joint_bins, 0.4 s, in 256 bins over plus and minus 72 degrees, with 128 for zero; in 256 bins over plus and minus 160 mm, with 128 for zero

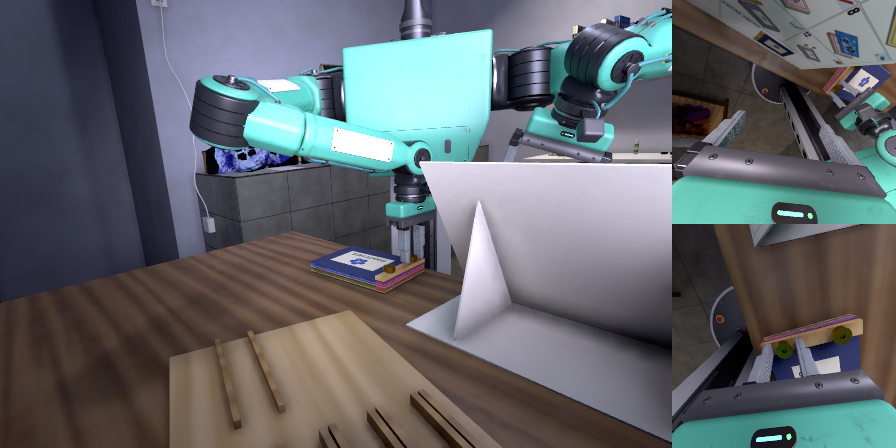R joints 85 7 -116 135 -114 75 78, 248 -3 50, 1 0 -100, 81 -58 0, 34. L joints 100 63 -104 132 118 -81 49, 343 218 206, -40 -23 -89, -20 -92 33, 110. Torso joints 596. Base. Camera 1034 52 312, -94 -27 -23, -26 96 -7

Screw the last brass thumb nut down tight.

133 125 124 128 129 122 95 79 128 128 128 128 128 128 128 255 129 128 128 128
